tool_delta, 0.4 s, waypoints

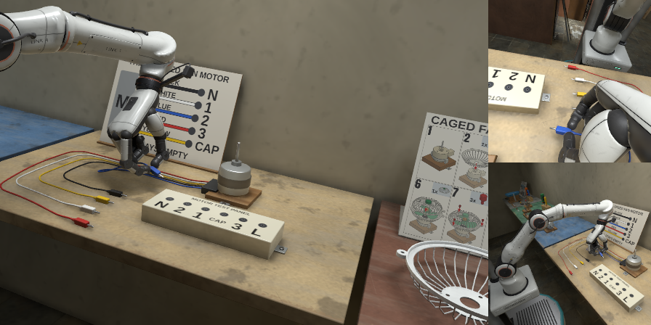R -171 396 994, 36 93 0, -62 24 -75, 0, tips 24 54 154, 26 81 156, 9 63 90, -14 59 80, -31 59 73. Base. Camera 444, 4 33 94, 99 -13 0

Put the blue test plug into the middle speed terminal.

R534491501505479527501t503518491i503482490m500501500r500502499l501500500 B500500500
